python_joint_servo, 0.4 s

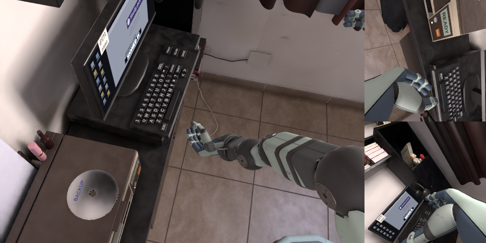R joints 143 58 60 126 26 20 44, 530 -106 420, 41 91 -10, 89 -42 -19, 81, tips 13 -10 103, 18 89 104, 3 90 105, -11 90 102. L joints 129 0 11 104 23 22 169, 636 219 136, 99 -3 -12, 10 -34 93, 15, tips 13 -26 105, 18 -53 105, 3 -53 105, -10 -54 102. Torso joints 665. Camera 339 478 880, 39 -29 -88, -54 -84 4
right.servo_j([2.500, 1.021, 1.049, 2.193, 0.461, 0.347, 0.762])
right.gripper.move(0.081)
right.move_thumb(0.013, -0.010, 0.103)
right.move_index(0.018, 0.089, 0.104)
right.move_middle(0.003, 0.090, 0.105)
right.move_ring(-0.011, 0.090, 0.102)
left.servo_j([2.255, 0.003, 0.195, 1.807, 0.403, 0.376, 2.956])
left.gripper.move(0.015)
left.move_thumb(0.013, -0.026, 0.105)
left.move_index(0.018, -0.053, 0.105)
left.move_middle(0.003, -0.053, 0.105)
left.move_ring(-0.010, -0.054, 0.102)
torso.move(0.665)

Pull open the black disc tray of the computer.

right.servo_j([2.496, 1.023, 1.047, 2.197, 0.457, 0.352, 0.758])
left.servo_j([1.965, 0.169, 0.617, 1.526, 0.728, 0.412, 3.028])
left.move_thumb(0.013, -0.025, 0.105)
left.move_middle(0.003, -0.053, 0.106)
torso.move(0.667)
